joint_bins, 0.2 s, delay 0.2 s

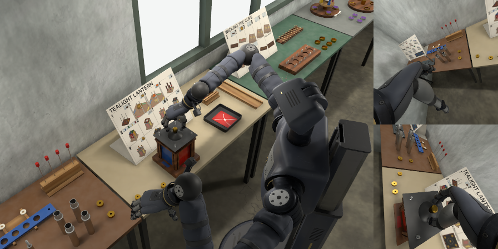R joints 113 50 -107 117 74 -60 55, 529 -151 209, 0 0 -100, 95 31 0, 40, tips 15 19 125, 24 74 126, 6 75 125, -10 41 65, -22 39 59. L joints 67 64 -18 119 76 -113 38, 442 343 348, 0 0 -100, -100 0 0, 96, tips 15 12 123, 21 -106 124, 4 -106 125, -13 -107 122, -28 -104 102. Torso joints 607. Base. Camera 205 870 1287, 18 -69 -70, -97 -26 0

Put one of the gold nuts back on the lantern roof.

132 120 133 122 135 122 129 108 128 128 128 128 128 128 128 128 128 128 128 128 128 128 128 128 128 128 128 128 128 128 255 128 128 128 128 128 128 128 128 128 128 128 128 128 128 128 128 128 128 128
